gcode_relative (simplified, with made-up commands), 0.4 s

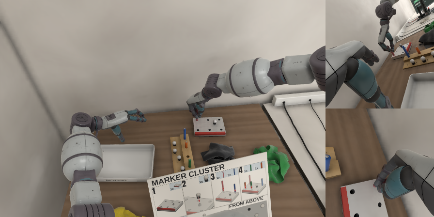R 863 -106 73, -6 -19 -98, 84 51 -15, 0, tips 18 60 150, 31 66 153, 5 66 154. L 824 250 121, 16 -47 -87, -27 83 -49, 119, tips 21 14 152, 30 -130 154, 6 -130 154. Base. Camera 28 240 931, 73 -14 -66, -24 -97 -6

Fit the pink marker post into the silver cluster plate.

T1 G91 G1 X5.2 Y3.1 Z-0.6 A0.0 B0.0 C0.0 S33.3
T1 M100 (thumb) -1.4 -37.2 7.4
T1 M100 (index) 0.1 30.6 4.2
T1 M100 (middle) 0.6 21.9 2.2
